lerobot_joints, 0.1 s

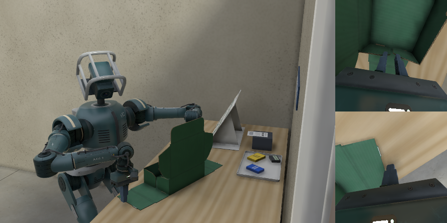R joints 88 45 -84 107 87 -99 62, 443 -201 31, 1 -9 -100, -1 -100 9, 0. L joints 89 51 -76 106 93 -101 -34, 446 223 79, 2 -1 -100, -100 0 -2, 21. Torso joints 243. Base. Camera 1428 -951 768, -67 69 -28, 72 70 -1
{"right_j1.pos": 88.2, "right_j2.pos": 45.2, "right_j3.pos": -84.2, "right_j4.pos": 106.8, "right_j5.pos": 87.2, "right_j6.pos": -99.2, "right_j7.pos": 61.7, "right_grip.pos": 0, "left_j1.pos": 89.1, "left_j2.pos": 50.7, "left_j3.pos": -76.5, "left_j4.pos": 105.9, "left_j5.pos": 92.8, "left_j6.pos": -101.3, "left_j7.pos": -34.3, "left_grip.pos": 20, "t1.pos": 243.2, "forward.pos": 0.0, "left.pos": 0.0, "turn_left.pos": 0.0}

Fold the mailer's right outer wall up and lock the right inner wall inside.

{"right_j1.pos": 85.8, "right_j2.pos": 45.1, "right_j3.pos": -85.3, "right_j4.pos": 106.5, "right_j5.pos": 84.9, "right_j6.pos": -96.8, "right_j7.pos": 61.4, "right_grip.pos": 0, "left_j1.pos": 88.4, "left_j2.pos": 50.7, "left_j3.pos": -78.1, "left_j4.pos": 105.4, "left_j5.pos": 92.1, "left_j6.pos": -100.0, "left_j7.pos": -34.9, "left_grip.pos": 21, "t1.pos": 244.4, "forward.pos": -0.1, "left.pos": 0.0, "turn_left.pos": 0.0}
